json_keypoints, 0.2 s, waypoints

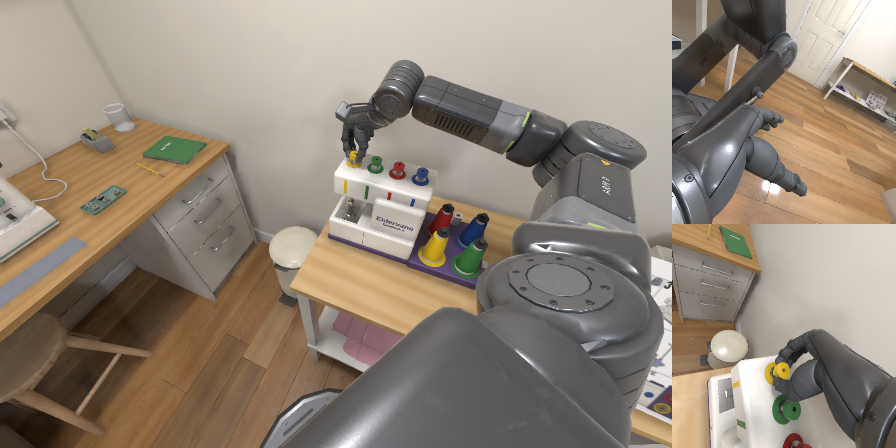R 481 -433 1022, 0 0 -100, 99 -17 0, 18, tips 14 31 124, 25 63 126, 6 65 125, -9 41 57, -21 41 52. L -82 334 539, -77 44 -47, 51 86 -3, 96, tips 15 12 123, 21 -106 124, 4 -106 125, -13 -107 122, -28 -104 102. Base. Head -37 49. Camera 60 -48 1419, 51 -40 -76, -61 -80 1
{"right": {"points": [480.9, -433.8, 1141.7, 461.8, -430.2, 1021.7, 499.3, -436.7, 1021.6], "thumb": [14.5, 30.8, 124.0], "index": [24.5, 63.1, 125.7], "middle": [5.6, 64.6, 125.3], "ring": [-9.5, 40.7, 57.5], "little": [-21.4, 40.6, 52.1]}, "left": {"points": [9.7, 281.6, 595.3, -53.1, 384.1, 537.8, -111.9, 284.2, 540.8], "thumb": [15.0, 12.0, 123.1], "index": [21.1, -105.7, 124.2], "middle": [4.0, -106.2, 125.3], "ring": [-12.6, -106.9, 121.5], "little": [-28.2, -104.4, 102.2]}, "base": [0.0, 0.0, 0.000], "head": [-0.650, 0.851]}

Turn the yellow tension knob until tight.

{"right": {"points": [480.8, -434.0, 1141.9, 471.6, -426.2, 1021.9, 489.9, -440.8, 1021.9], "thumb": [17.4, 49.8, 118.0], "index": [21.5, 50.1, 121.7], "middle": [5.8, 53.6, 120.3], "ring": [-10.5, 41.6, 56.8], "little": [-21.4, 41.7, 51.1]}, "left": {"points": [9.8, 281.4, 595.5, -52.9, 383.9, 538.0, -111.8, 284.0, 541.0]}, "base": [0.1, -0.1, -0.001]}
